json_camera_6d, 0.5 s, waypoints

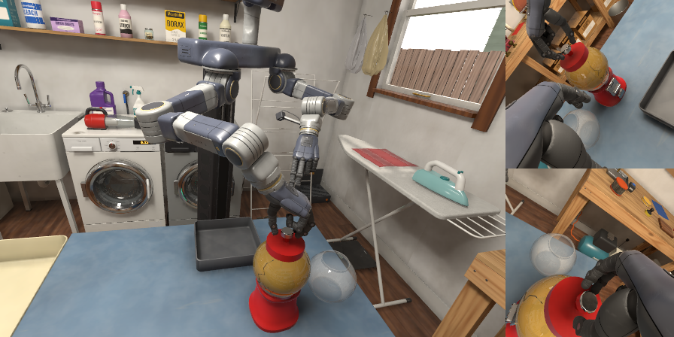R 79 144 592, -9 90 43, 99 6 10, 36, tips 15 21 124, 24 72 126, 6 73 125, -10 40 62, -22 39 55. L 139 29 812, -9 90 43, 23 -40 89, 96, tips 15 12 123, 23 -106 124, 6 -106 125, -10 -40 67, -21 -39 59. Base. Camera 1468, 9 -90 -43
{"right": {"position": [0.079, 0.144, 0.592], "rotation": [-0.061, -0.433, 0.899, 0.994, 0.059, 0.096], "gripper": 0.036, "thumb": [0.015, 0.021, 0.124], "index": [0.024, 0.072, 0.126], "middle": [0.006, 0.073, 0.125], "ring": [-0.010, 0.040, 0.062], "little": [-0.022, 0.039, 0.055]}, "left": {"position": [0.139, 0.029, 0.812], "rotation": [-0.968, -0.181, 0.176, 0.235, -0.396, 0.888], "gripper": 0.096, "thumb": [0.015, 0.012, 0.123], "index": [0.023, -0.106, 0.124], "middle": [0.006, -0.106, 0.125], "ring": [-0.010, -0.040, 0.067], "little": [-0.021, -0.039, 0.059]}, "base": [0.000, 0.000, 0.000]}

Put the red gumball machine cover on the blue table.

{"right": {"position": [0.080, 0.143, 0.592], "rotation": [0.679, -0.257, 0.688, 0.728, 0.355, -0.586], "gripper": 0.036, "thumb": [0.014, 0.021, 0.124], "index": [0.024, 0.072, 0.126], "middle": [0.007, 0.073, 0.125], "ring": [-0.010, 0.040, 0.066], "little": [-0.021, 0.039, 0.059]}, "left": {"position": [0.140, 0.029, 0.812], "rotation": [-0.968, -0.180, 0.175, 0.234, -0.396, 0.888], "gripper": 0.096, "thumb": [0.015, 0.012, 0.123], "index": [0.023, -0.106, 0.124], "middle": [0.005, -0.106, 0.125], "ring": [-0.010, -0.040, 0.066], "little": [-0.021, -0.039, 0.059]}, "base": [0.000, 0.000, 0.000]}
